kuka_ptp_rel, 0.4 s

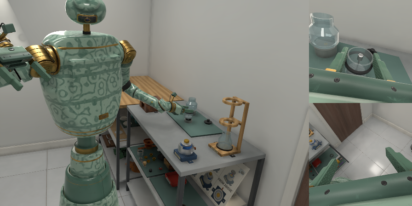R joints -35 62 93 143 -105 106 -26, 277 -376 473, 71 28 -64, 40 -92 4, 110. L joints -33 25 21 103 -40 -54 -66, 263 637 100, 48 85 -21, 87 -50 0, 55. Torso joints 422. Base. Camera 978 -705 673, -57 75 -34, 79 62 5

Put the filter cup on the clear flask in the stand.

R: PTP_REL {A1 -0.03, A2 0.11, A3 -0.15, A4 -0.04, A5 -0.06, A6 -0.13, A7 0.10}
L: PTP_REL {A1 1.25, A2 1.62, A3 -0.25, A4 12.02, A5 11.75, A6 -7.92, A7 -11.27}
L: GRIP(44.8)
